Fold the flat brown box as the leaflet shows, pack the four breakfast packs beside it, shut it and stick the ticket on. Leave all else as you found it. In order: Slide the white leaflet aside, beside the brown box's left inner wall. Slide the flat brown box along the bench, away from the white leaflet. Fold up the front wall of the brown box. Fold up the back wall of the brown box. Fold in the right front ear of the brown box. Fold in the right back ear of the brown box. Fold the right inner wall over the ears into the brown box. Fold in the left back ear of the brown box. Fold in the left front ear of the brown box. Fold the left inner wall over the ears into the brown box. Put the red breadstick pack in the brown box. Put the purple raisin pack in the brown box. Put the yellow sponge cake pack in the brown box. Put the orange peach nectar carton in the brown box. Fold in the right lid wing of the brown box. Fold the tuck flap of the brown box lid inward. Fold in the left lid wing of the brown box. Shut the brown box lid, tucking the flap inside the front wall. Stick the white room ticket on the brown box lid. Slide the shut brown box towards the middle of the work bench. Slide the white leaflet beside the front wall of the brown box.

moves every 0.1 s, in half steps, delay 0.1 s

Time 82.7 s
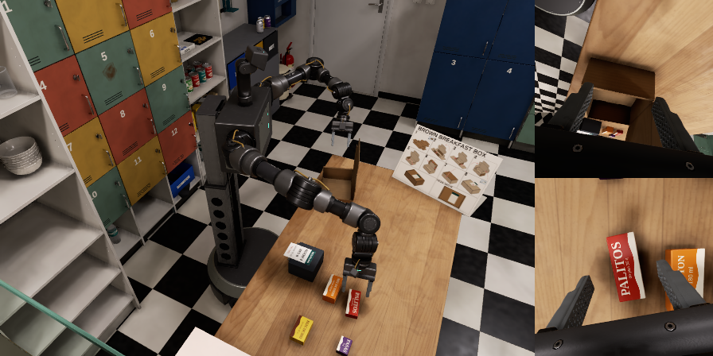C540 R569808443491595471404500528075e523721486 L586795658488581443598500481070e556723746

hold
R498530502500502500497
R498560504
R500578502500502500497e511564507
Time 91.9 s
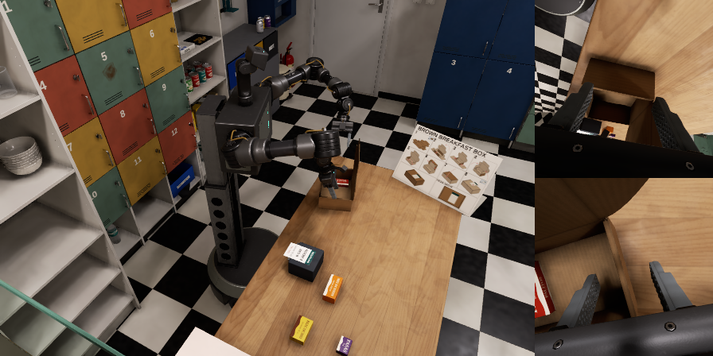C540 R568801565534593490473499404060e544701523 L586795658488581443598500481070e556723746

R489498358498504498500e429504369
R491498358498506496500
R487498359498506496500
R480500361498506496505
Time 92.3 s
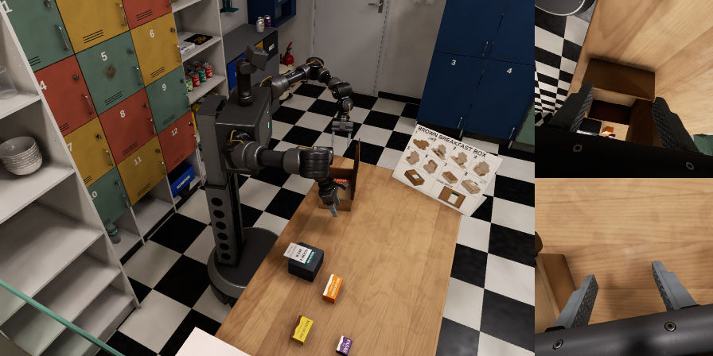C540 R566800539536592488470499405065e532701502 L586795658488581443598500481070e556723746

R474500362498506498500e381542383
R472498362498506498500e371542396
R476498360498506496500e367534414
R482498361497504496505
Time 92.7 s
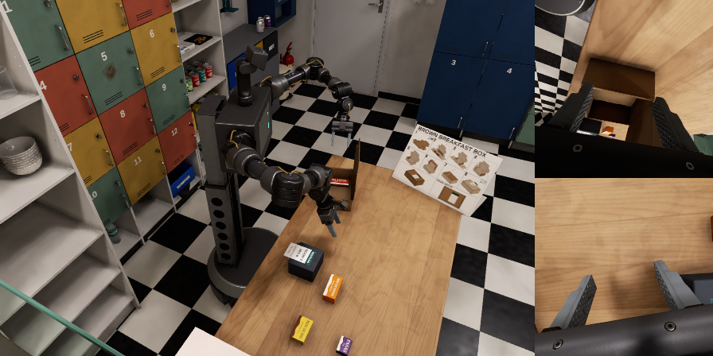C540 R561800507538592486466499406070e502710473 L586795658488581443598500481070e556723746

R488496362497504496500
R490498362498506496500
R489502358498506496500
R488506360498506496505
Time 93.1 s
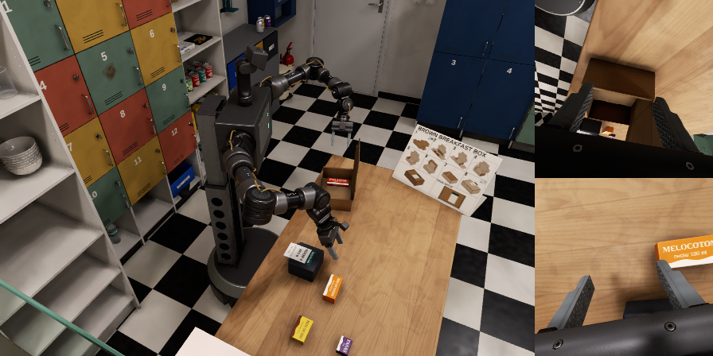C540 R559800479540590483463499407075e480717464 L586795658489581443598500481070e556723746

R489508358498506496500
R490510360497504496500
R490512362497504496500
R490516362498506496505
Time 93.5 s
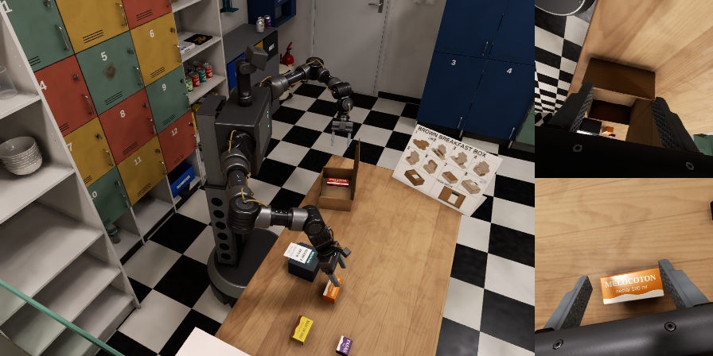C540 R557802450541589481459499409080e470722462 L586795658489581443598500481070e556723746

R490518360498506496500
R491522358497504496500
R490522360497504496500
R492520366498506496503
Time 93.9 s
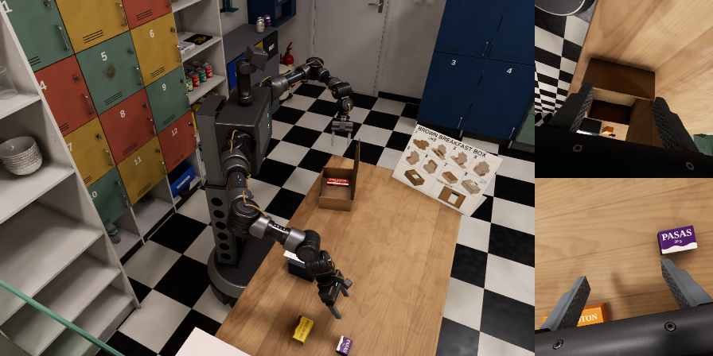C540 R556806424543588479457500410085e471724462 L586795658489581443598500481070e556723746

R495514389498506496500
R497506421
R501502460
hold
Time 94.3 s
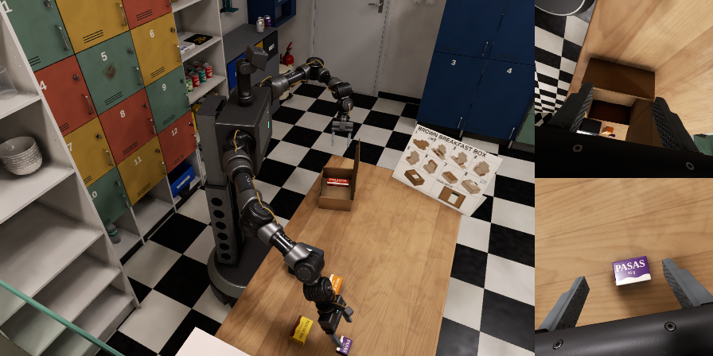C540 R554808403544587478454500411088e484729465 L586795658489581443598500481070e556723746

hold
hold
hold
hold
R500500500
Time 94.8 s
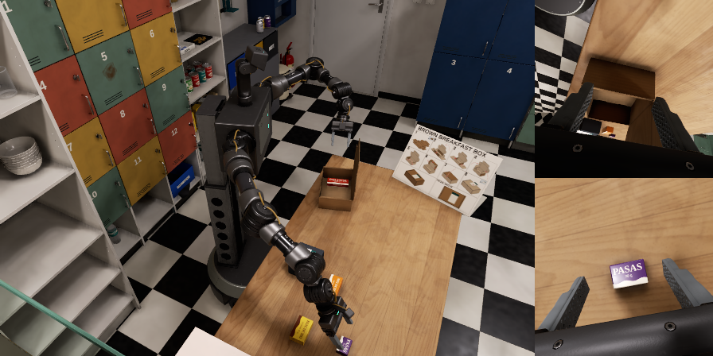C540 R555808403544587477454500411088e484729465 L586795658488581443598500481070e556723746

R500500500
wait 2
R500530500500504500497
R498562500500508500500
R498578500500508500497
R500574500
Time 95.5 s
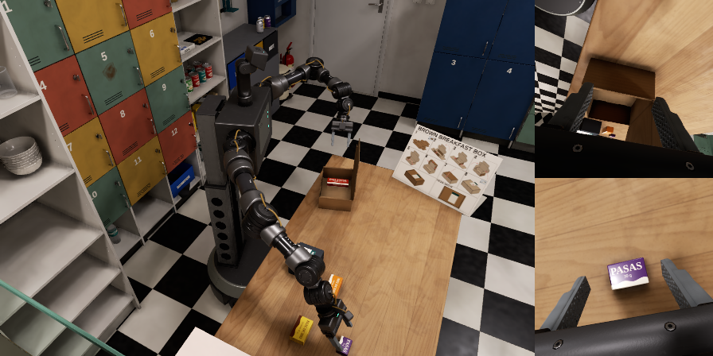C540 R554814403543587476452500412085e485732465 L586795658489581443598500481070e556723746

R500558500
R498538500498500500497
R500518502
R500504502500500500497
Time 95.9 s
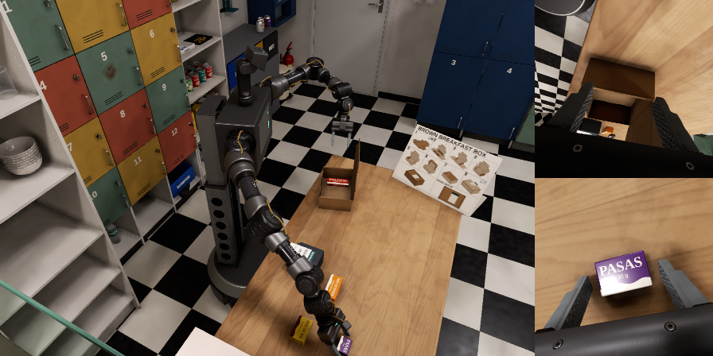C540 R554827402543587475450500413079e489741467 L586795658488581443598500481070e556723746

hold
R500500500500500500497
R500500500
R500500500500500500497
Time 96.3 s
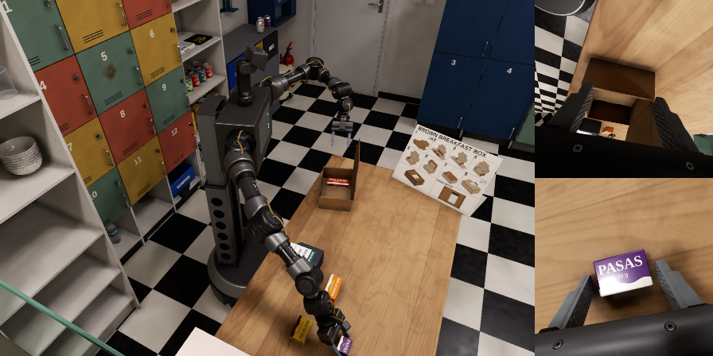C540 R554827403543587475450500413073e489741467 L586795658489581443598500481070e556723746

hold
R500500500500500500497
hold
R500498500500500500497
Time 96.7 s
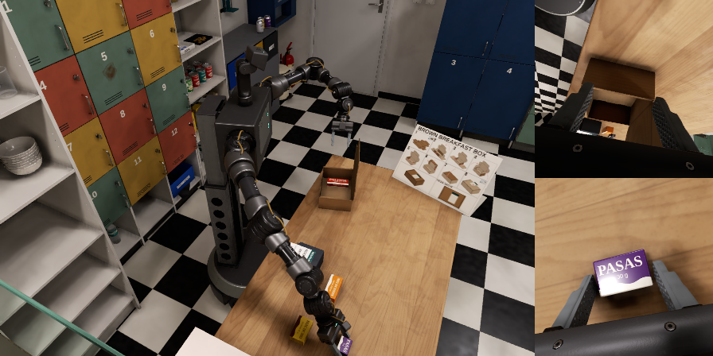C540 R554827403543587475450500413067e489741467 L586795658488581443598500481070e556723746

hold
R500498500500500500497
hold
R500500500500500500497
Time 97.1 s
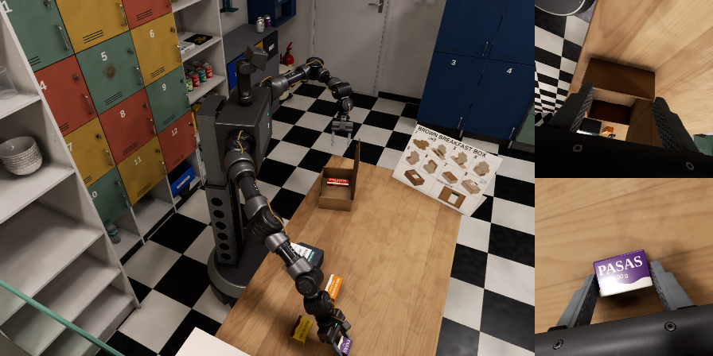C540 R554827403543587475450500413061e489741467 L586795658488581443598500481070e556723746

hold
R500500500500500500497
hold
R500498500
R500484500
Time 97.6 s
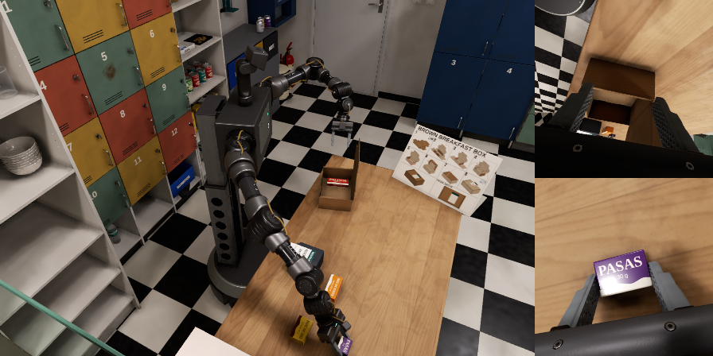C540 R554827403543587475450500413058e489741467 L586795658489581443598500481070e556723746

R500460500
R500418504500498500500
R499384512500496500500
R503384547500494500500
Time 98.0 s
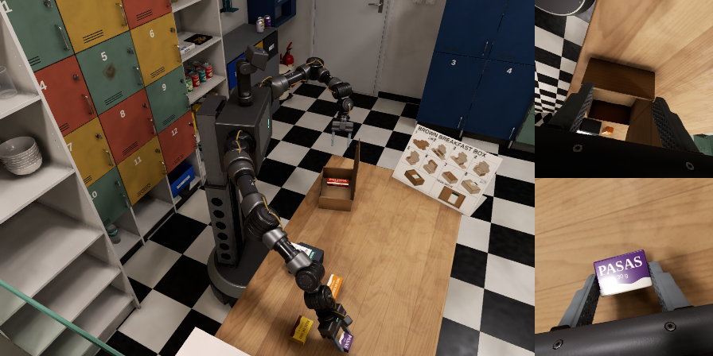C540 R555816403543587475451500413058e486735466 L586795658488581443598500481070e556723746

R506408585500494500500e425440487
R510444616500494500500
R510476632502494500500
R511494642502492502500
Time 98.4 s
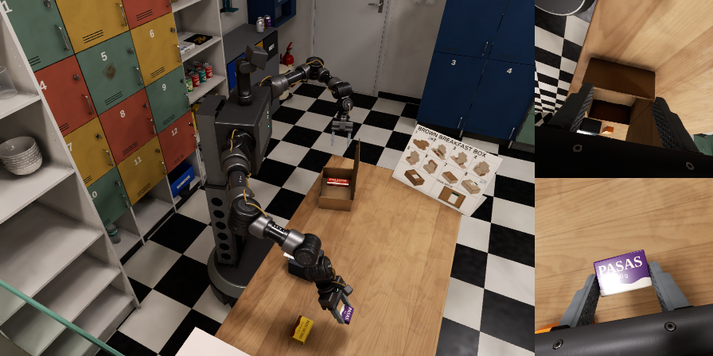C540 R556799424545587477455500411058e469723462 L586795658489581443598500481070e556723746

R513498643502492502500
R513498643502494500500
R511500642502494500500e508490503
R511500644502494500500
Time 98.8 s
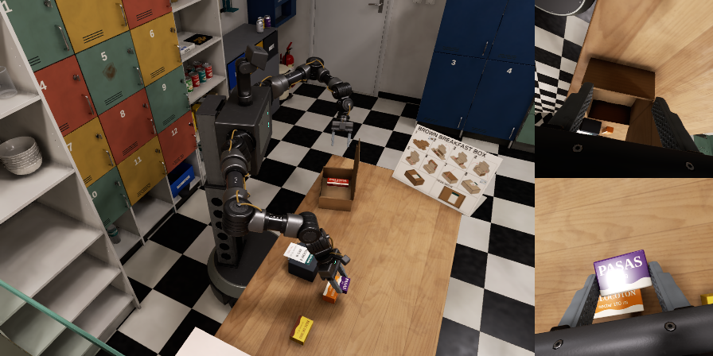C540 R558799453545587479459500409058e467723462 L586795658488581443598500481070e556723746

R513498645500492500500
R513500645502492500500
R513500645502494500500
R515500643502494500500e598470524
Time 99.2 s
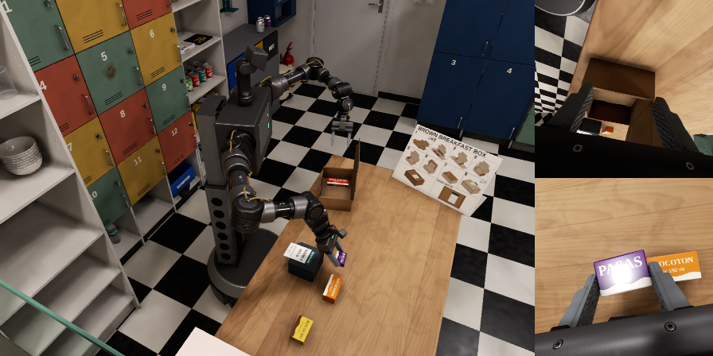C540 R559799478546587481463500407058e474721463 L586795658489581443598500481070e556723746

R519498641500494500500
R530498637500494502500
R540500636502492502500
R546498634502492500500e641472583
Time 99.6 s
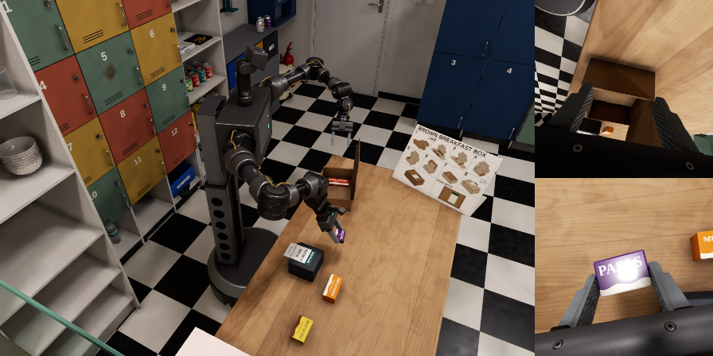C540 R565798510547587484467500406058e504714474 L586795658489581443598500481070e556723746

R542498634500494500500e636472597
R536498635500494500500e628474610
R526498640500494500500e618480623
R515498641500494500500e606464640
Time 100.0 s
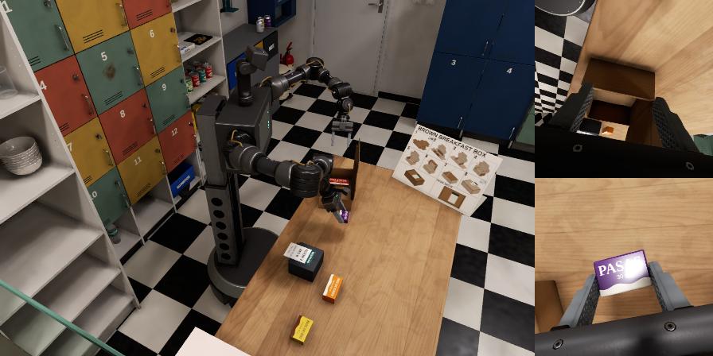C540 R572798538547587486471500404058e530708496 L586795658489581443598500481070e556723746

R506502640500494500500e593462652
R501502641502494500500e576462660
R499504643502494500500e559466664
R508506638500494500500e544482656
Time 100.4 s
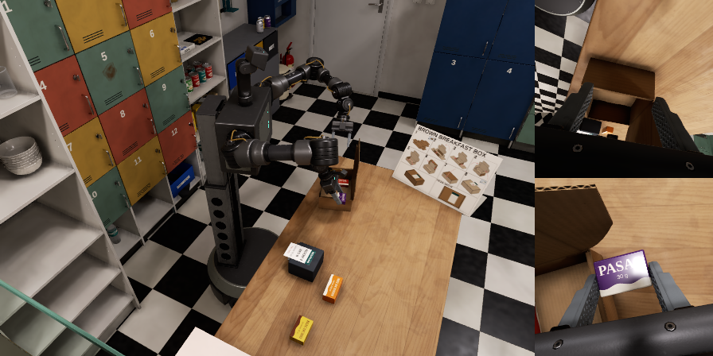C540 R573799567548587488475500403058e546701529 L586795658488581443598500481070e556723746

R520508637500494500500e534504641
R539514631500494500500e524520618
R554520619500494500500e516528599
R558524587500494498500
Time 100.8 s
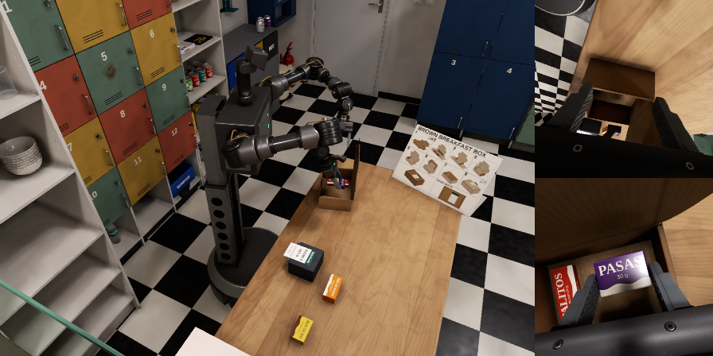C540 R579802594548587489479499402058e551704555 L586795658489581443598500481070e556723746

R554522555502494498500
R532514522
hold
R500500496
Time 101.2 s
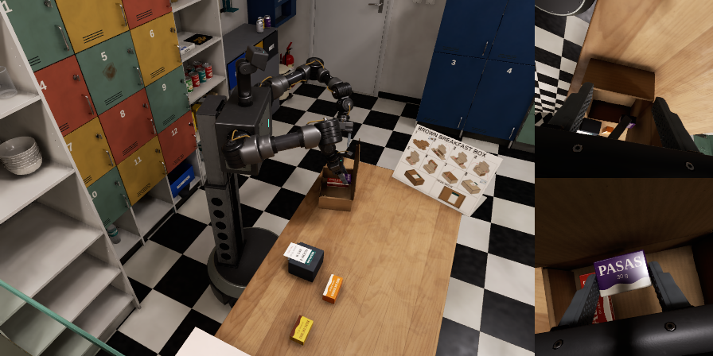C540 R586805602549587491481500402058e552708560 L586795658488581443598500481070e556723746

hold
hold
R498534500
R498566500500502500500
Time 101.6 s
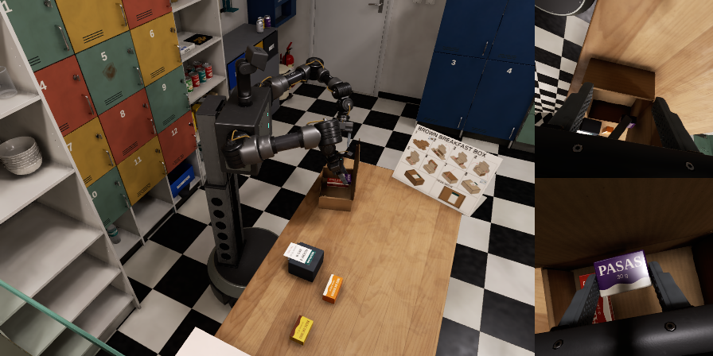C540 R586807601549587491482500402058e552710559 L586795658489581443598500481070e556723746

R498580498
R500572498e508566503
R500558498e507564495
R498546500e505554495
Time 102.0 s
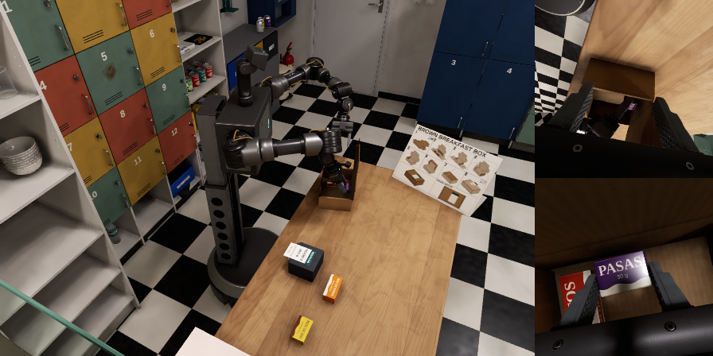C540 R586822601549587490481500402058e554723560 L586795658489581443598500481070e556723746

R498530500e502532498
R500516500500500500505e502516500
R500506500
hold
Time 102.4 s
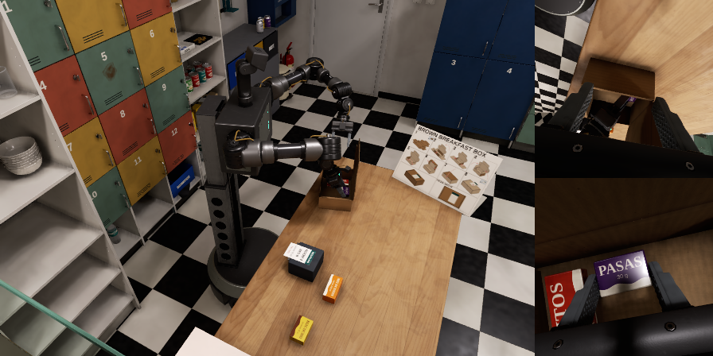C540 R586826601549587490481500402060e554728560 L586795658489581443598500481070e556723746

hold
R500496500
R500478500
R500454500
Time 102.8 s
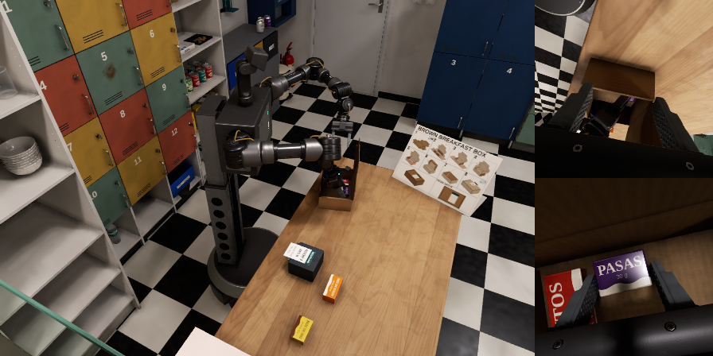C540 R586826601549587491481500402063e554728560 L586795658488581443598500481070e556723746

R500428500
R493414495500502500503
R464412478506514503500e490416481
R435422452511528507500e483404470
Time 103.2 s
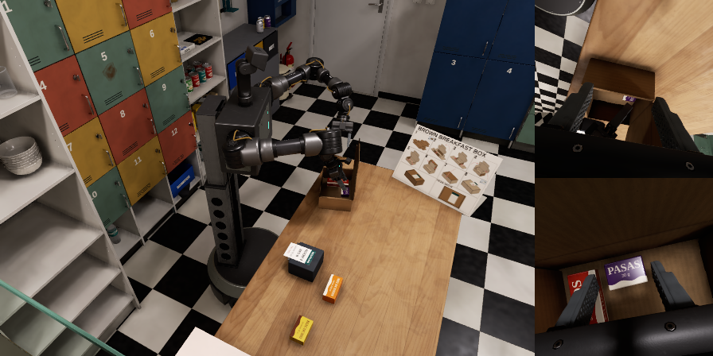C540 R583809600548587490477502403066e553714557 L586795658488581443598500481070e556723746

R428448413513534510500e482426431
R438474380513536510500e481462391
R448492359513538510500e474480364
R455498354513538510504 L500500496500500500500
